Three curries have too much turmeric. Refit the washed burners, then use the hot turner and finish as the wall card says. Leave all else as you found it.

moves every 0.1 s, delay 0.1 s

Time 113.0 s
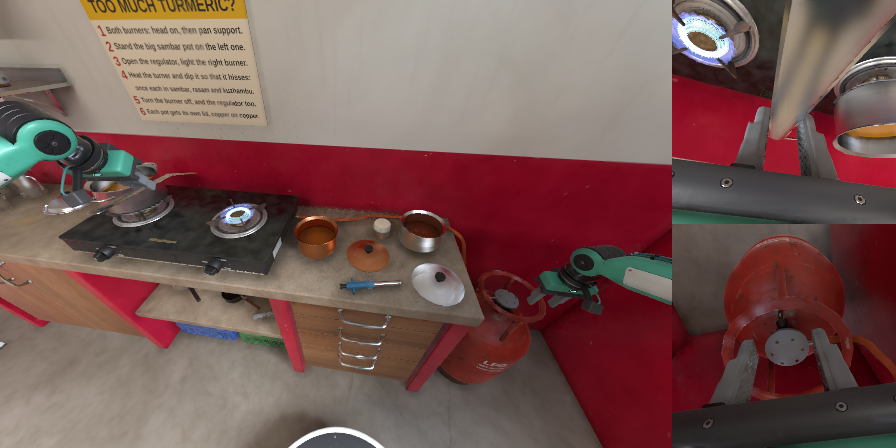C540 R656658343501600509401499515048e661560255 L383577372501579561400500500025e341556258 E499540

L537539495509510498500
L536540495509510498500e498508495
L534539495509510499500e500507499
L529538496508509499500e500507501
L523537496506507499500
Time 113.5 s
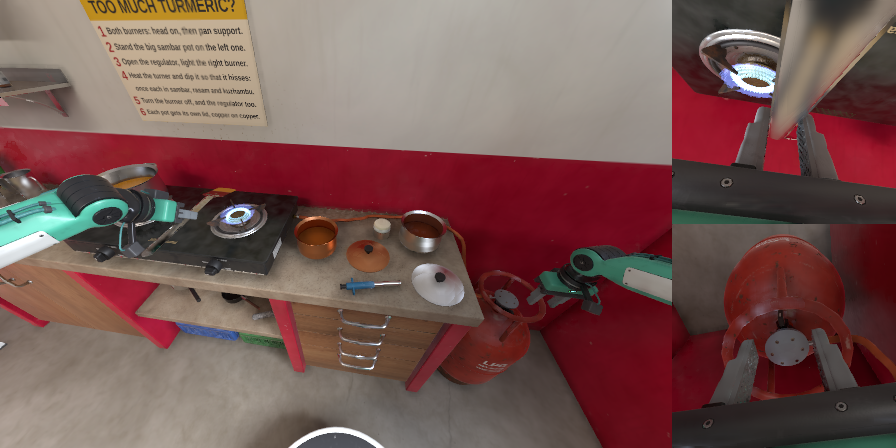C540 R656658343501600509401499515048e661561255 L402598371514568572402500519025e341561256 E499540

L513530497
L505522498
L501511499501501500500
hold
L499499498500500500500
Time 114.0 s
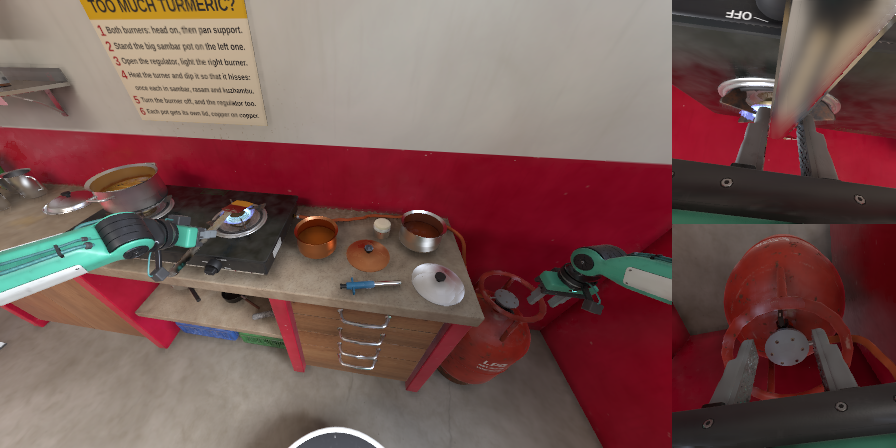C540 R656657343501600509401499515048e661560255 L407610370518564574403500524025e341563256 E499540

hold
hold
hold
hold
hold
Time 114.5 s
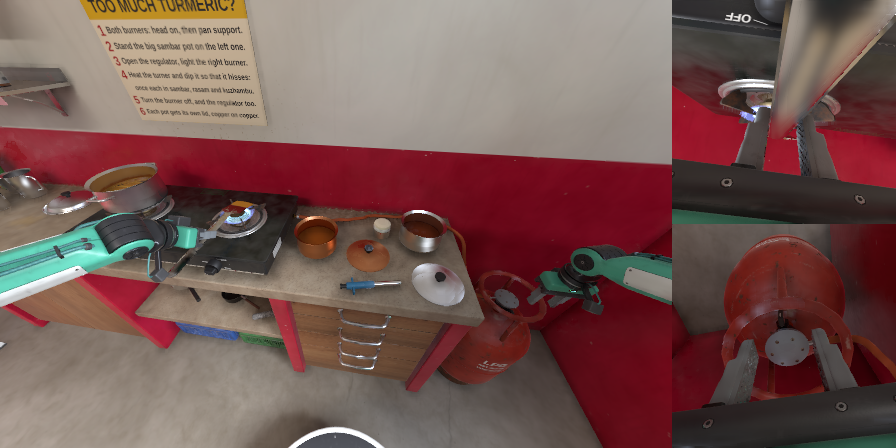C540 R656657343501600509401499515048e661560255 L407610370518565574403500524025e341563256 E499540

hold
hold
hold
hold
hold
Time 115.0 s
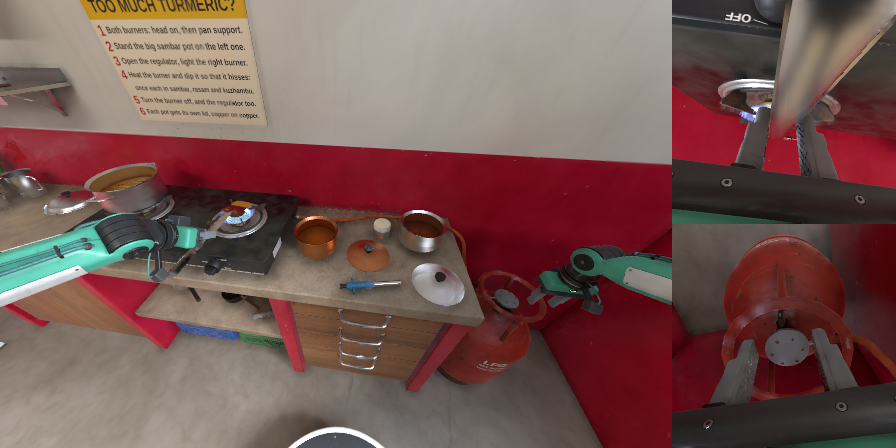C540 R656657343501600509401499515048e661560255 L407610370518565574403500524025e341563256 E499540

hold
hold
hold
hold
hold
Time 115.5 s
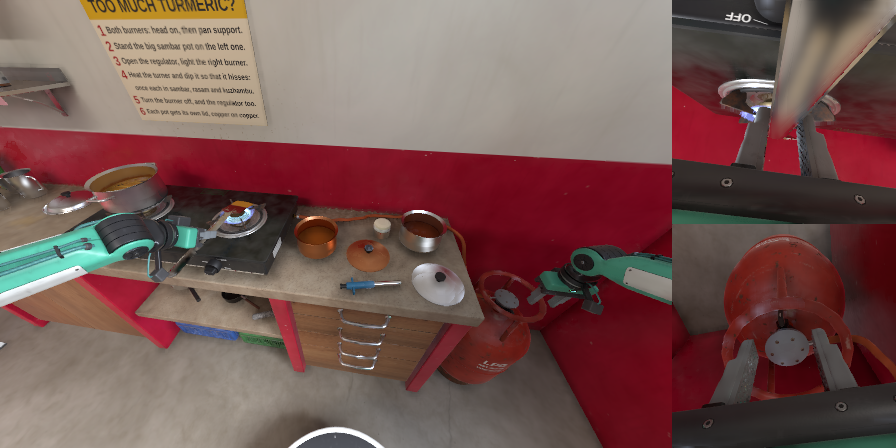C540 R656657343501600509401499515048e661560255 L407610370518565574403500524025e341563256 E499540

hold
hold
hold
hold
hold
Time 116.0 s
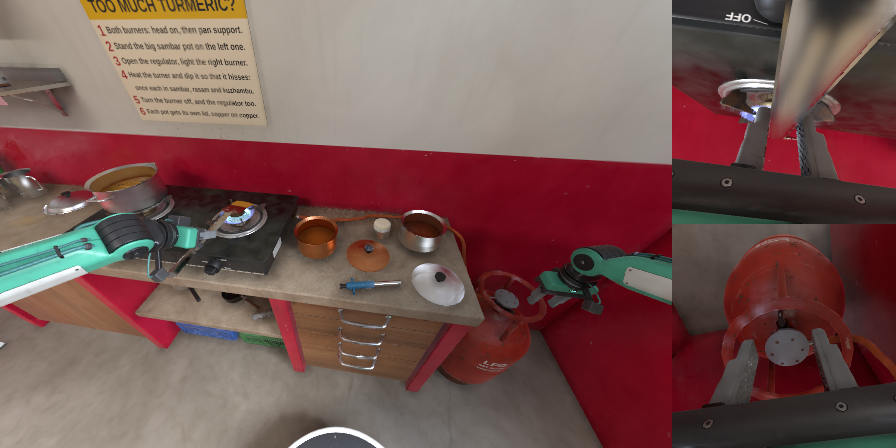C540 R656657343501600509401499515048e661560255 L407610370518565574403500524025e341563256 E499540

hold
hold
hold
hold
hold
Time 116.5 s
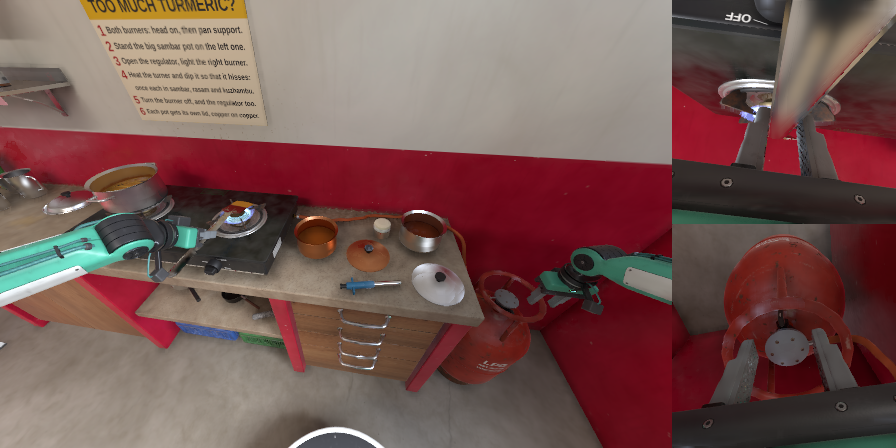C540 R656657343501600509401499515048e661560255 L407610370518565574403500524025e341563256 E499540

hold
hold
hold
hold
hold
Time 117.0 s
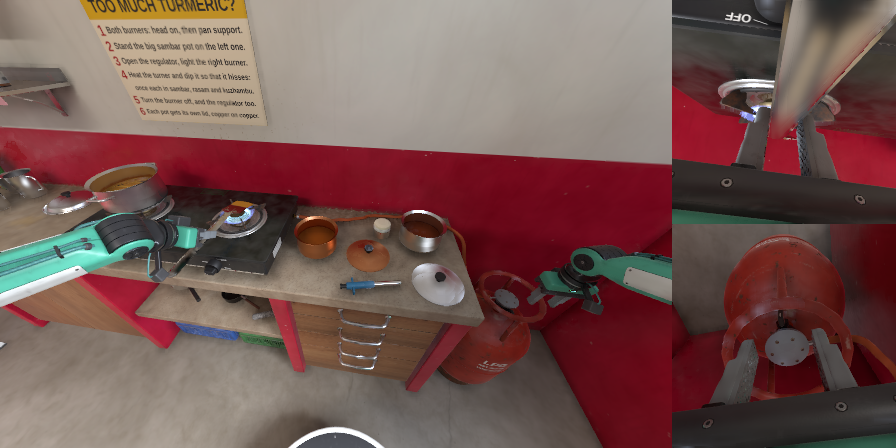C540 R656657343501600509401499515048e661560255 L407610370518565574403500524025e341563256 E499540

hold
hold
hold
hold
hold
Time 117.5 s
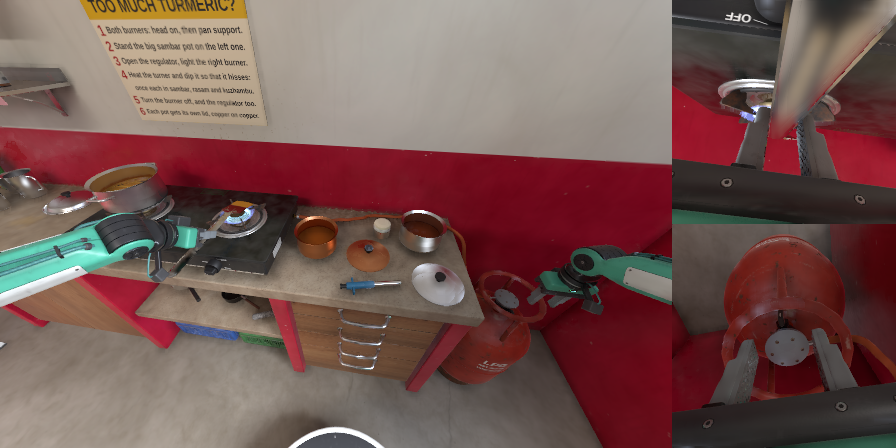C540 R656657343501600509401499515048e661560255 L407610370518565574403500524025e341563256 E499540

hold
hold
hold
hold
hold
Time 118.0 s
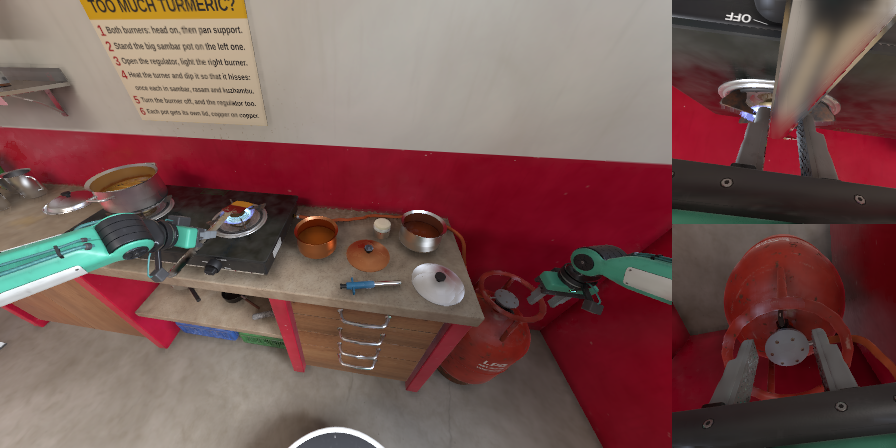C540 R656657343501600509401499515048e661560255 L407610370518565574403500524025e341563256 E499540

hold
hold
hold
hold
hold
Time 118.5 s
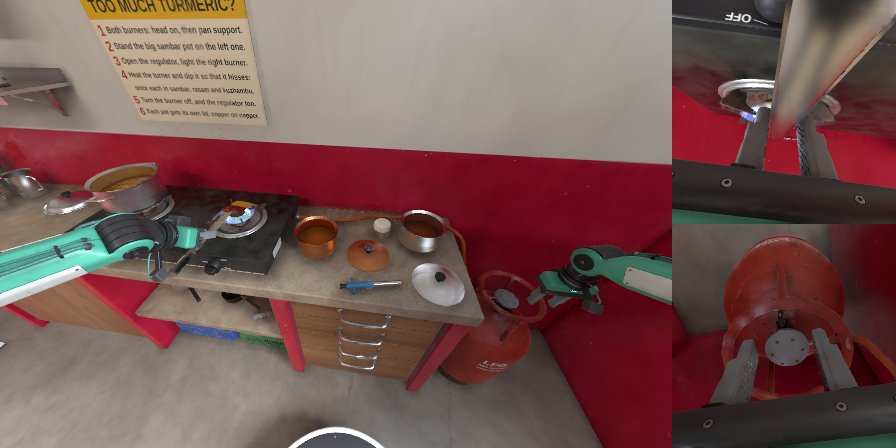C540 R656657343501600509401499515048e661560255 L407610370518565574403500524025e341563256 E499540

hold
hold
L501488499
L505477498499501500500
L520470495496503501500
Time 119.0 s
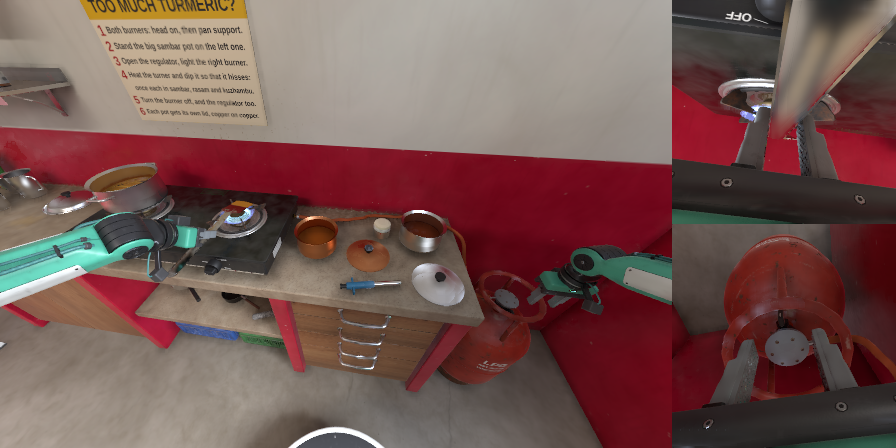C540 R656657343501600509401500515048e661560255 L408607370518565574403500524025e341562257 E499540

L535469492494504502500
L545471491492505503500
L549476491491506503500e516488541
Re500496504 L552480494491507503500e520486546
L553484496492507503500e526485549
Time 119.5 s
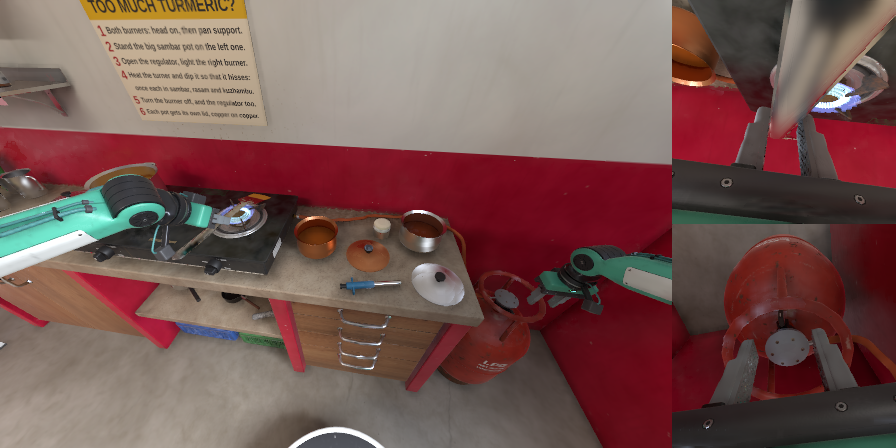C540 R656658343501600509401499515048e661560255 L429594367521575562405499532025e348558275 E499540

L554488500493507504500
L555491503495508503500
L555494505496508503500
L555498506496508503500
L555498507496508503500e543490543
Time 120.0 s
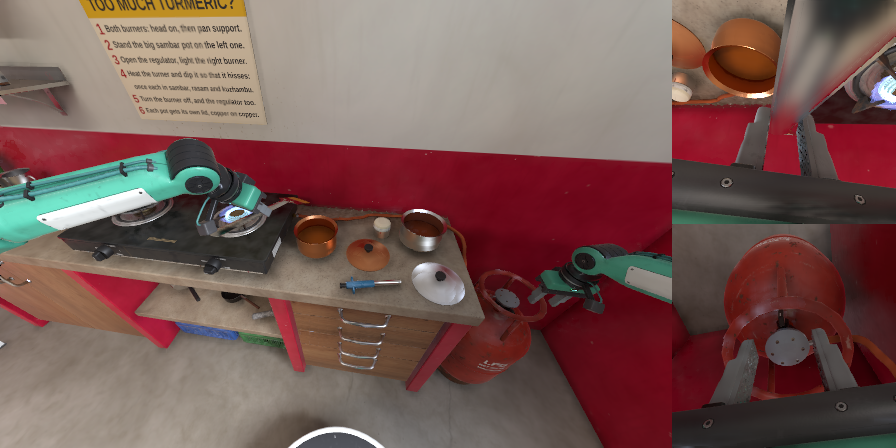C540 R656657343501600509401499515048e661560254 L458588368523583550411498545025e366551300 E499540

L555498507496508502500
L554498507497507503500
L553499507496507503500
L554498507496508503500e552493530
L554498507497508502500e552494526
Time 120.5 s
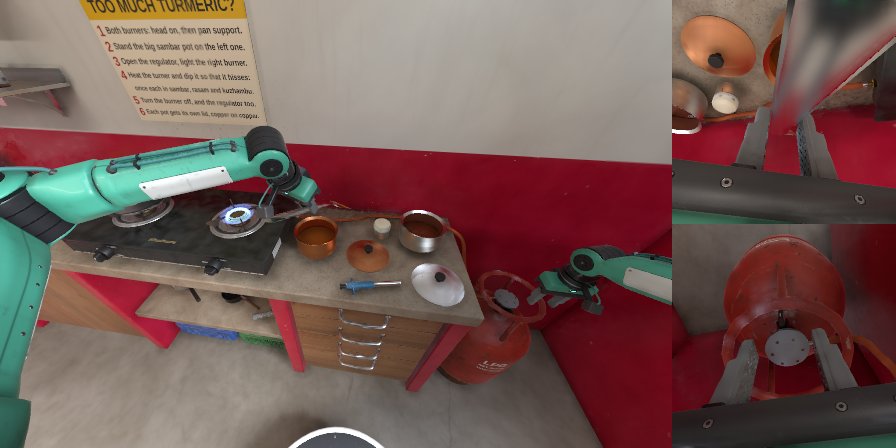C540 R656658343501600509401499515048e661560255 L487588373524589539418497558025e391547319 E499540

L554498507497508502500e554496523
L553498507496507503500e556498520
L554498507496507503500e559498517
L554497507497508503500e559499513
L553498507497508503500e563500510
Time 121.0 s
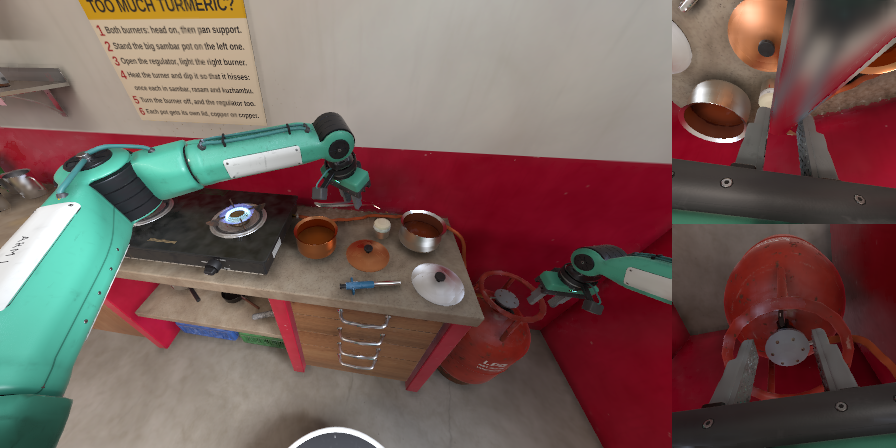C540 R656658342501600509401499515048e660560254 L517588378524593528428498569025e421545329 E499540

L553498507497507502500e564500506
L553499507497507502500e567501502
L550502507497507503500e566504497
L542512506497506502500e559508495
L531522504498505501500e545515495
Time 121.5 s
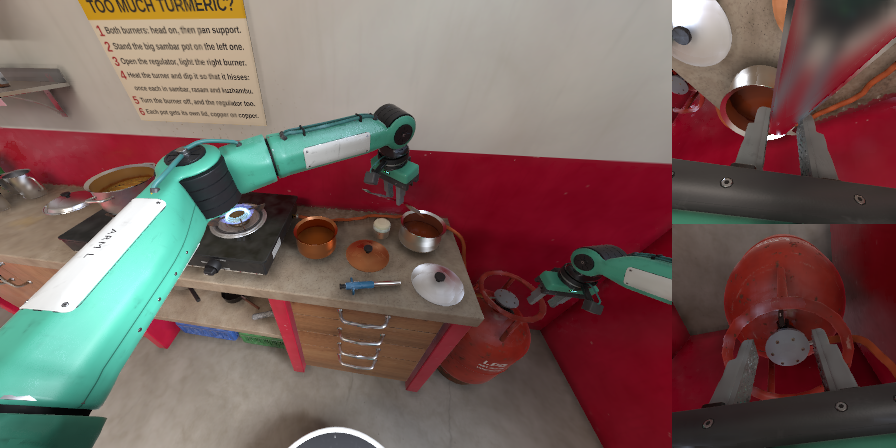C540 R656658342501600509401499515048e660560254 L545589382521596518438499578025e454546329 E499540

L517529503e527519497
L506532501e513518500
L500533500
L499531499500500500500
L499528499
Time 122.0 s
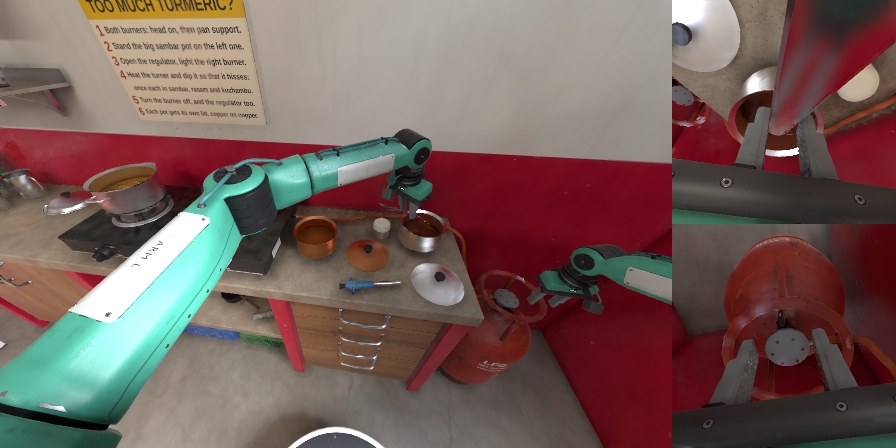C540 R656657342501600509401499515048e660560254 L552606383521597516441500580025e460556329 E499540

L499522499
L498512499
L498503498
hold
hold
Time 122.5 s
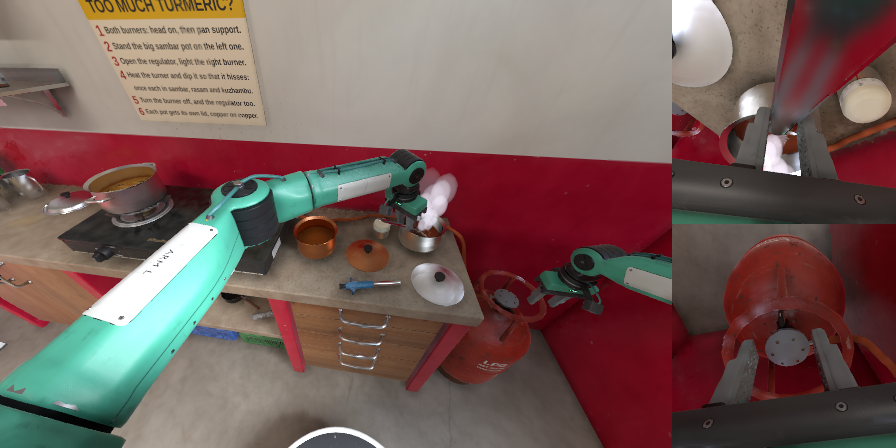C540 R656657342501600509401499515048e660560254 L552614383521597515441500580025e460559329 E499540

hold
hold
hold
L498498499
hold
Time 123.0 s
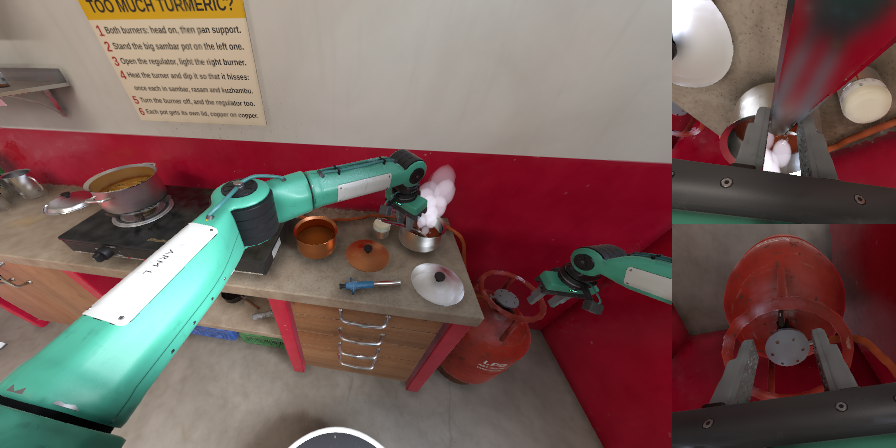C540 R656657342501600509401499515048e660560254 L552614383521597515441500580025e460559329 E499540

hold
hold
hold
hold
hold
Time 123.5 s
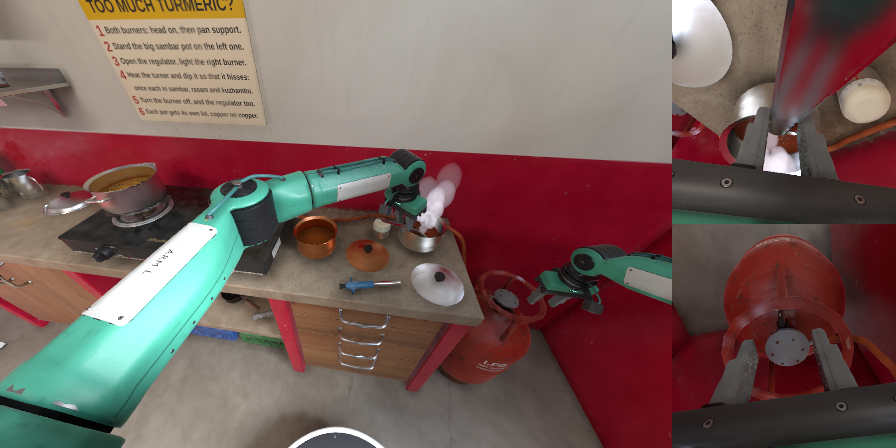C540 R656657342501600509401499515048e660560254 L552614383521597515441500580025e460559329 E499540

hold
hold
L499496498
L499487498
L499475499
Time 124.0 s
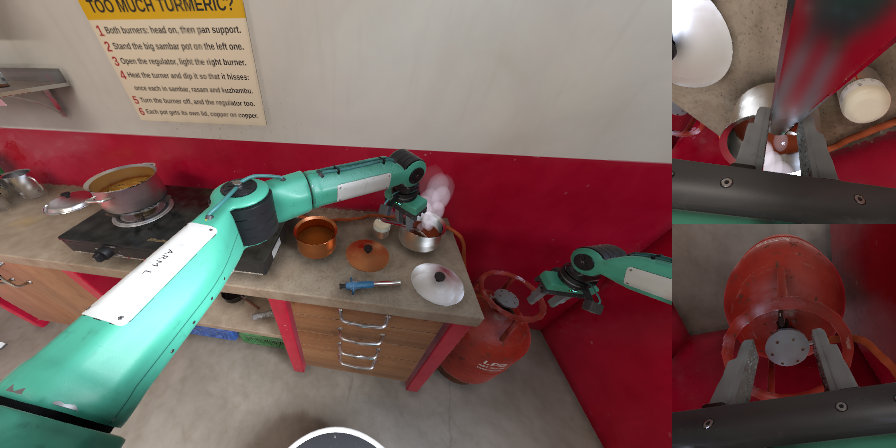C540 R656657342501600509401499515048e660560254 L552613383521597515441500580025e459558329 E499540

L498460499
L495450498e500474498
L483452496501498499500e485472501
L468460494503495498500
R499498499500500499500 L454476493504494497500
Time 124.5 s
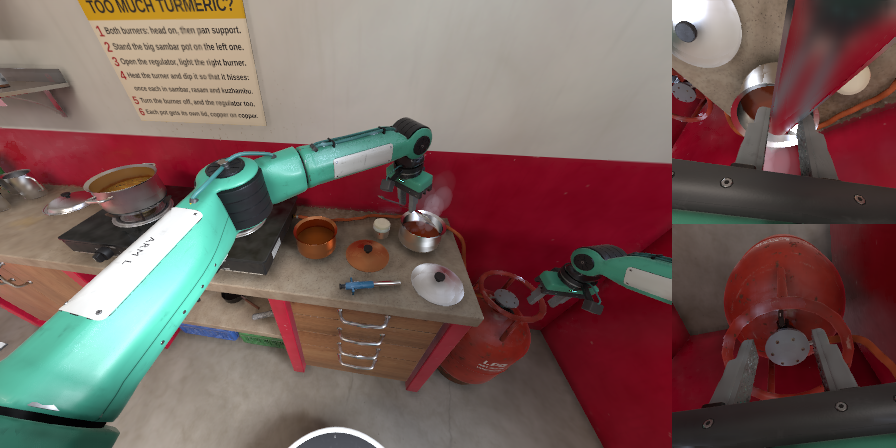C540 R656658342501600509401499515048e660560254 L548592382521596517439499579025e451546330 E499540

L446490492504493496500
L443499491503492496500e437500500
R499499499 L443500490503492497500e440501496
L444500490504493497500e442501492
L444501490504493497500e442503488
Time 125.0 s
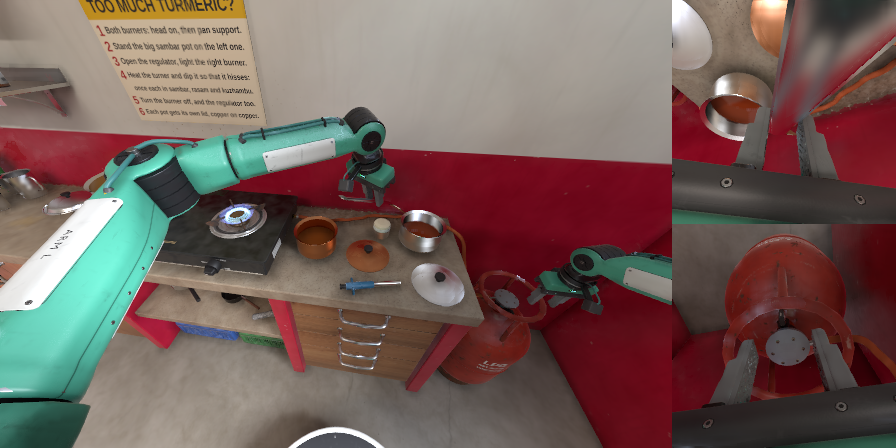C540 R656658342501600509401500515048e660560254 L520588378524593528429497570025e417545328 E499540

L443501490504492497500e444505485
L442500490504492496500e444505481
L442500491504492496500e447505478
L443500491504492497500e449506475
L444500490504492497500e451507472
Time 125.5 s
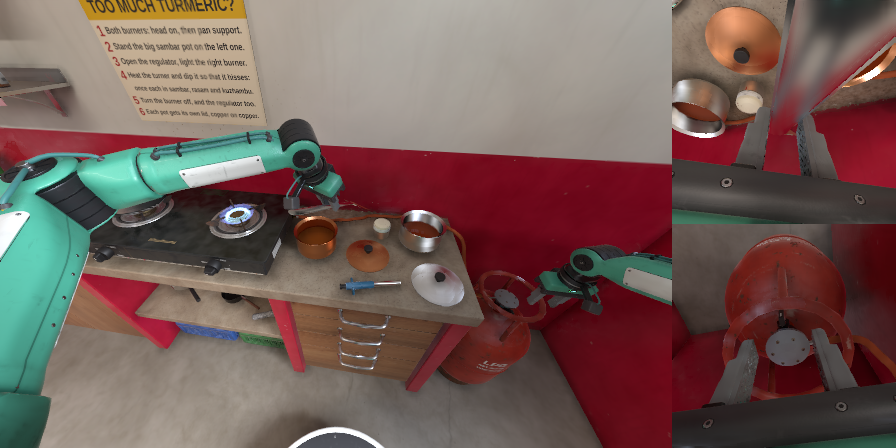C540 R656658342501600509401500515048e661560255 L490588373525589539419497559025e387547317 E499540

L444500490504493497500e453508469
L443500491504493497500e454507465
L443500491504492497500
L443500491505492497500
L444500491505492496500
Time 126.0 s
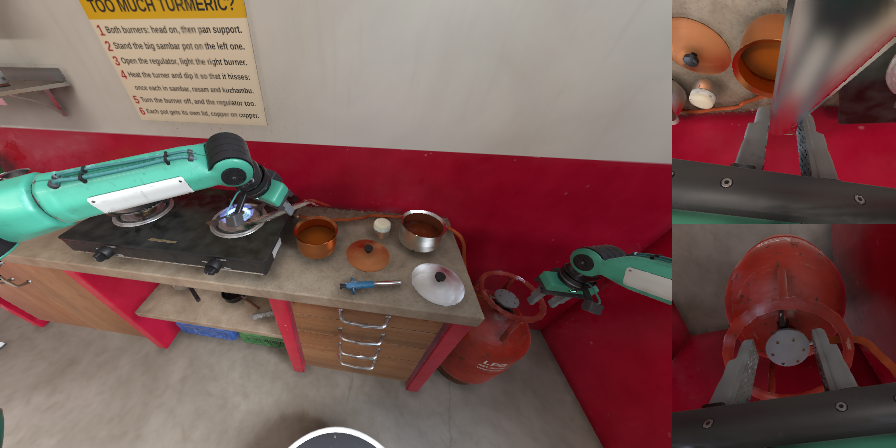C540 R656657343501600509401500515048e661560255 L460588369524584549411498546025e363551297 E499540

L444502493505492496500
L444506495505493497500e468508453
L444510498507493497500e472510453
Re499498503 L445513501508493497500e476512453
L446519504509493497500e481510457
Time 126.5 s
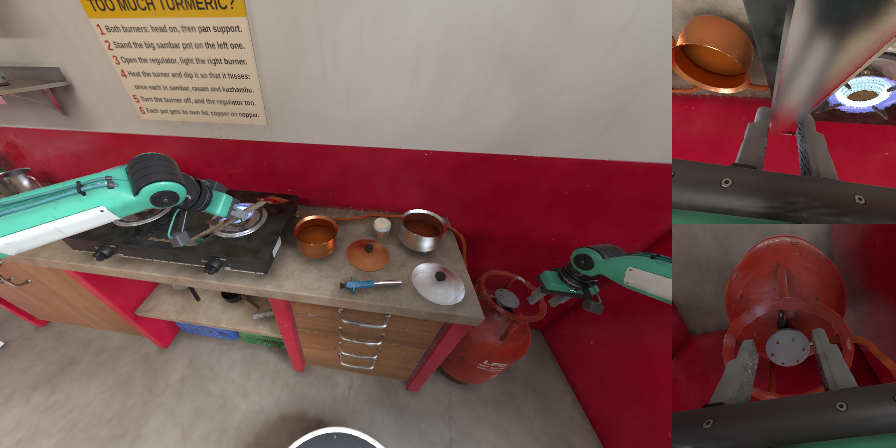C540 R656658343501600509401500515048e661560255 L431592366522576561406500534025e346558272 E499540

L449523507509493497500
L456525508509494497500
L464528506508496498500
L478526503505497499500
L491522500
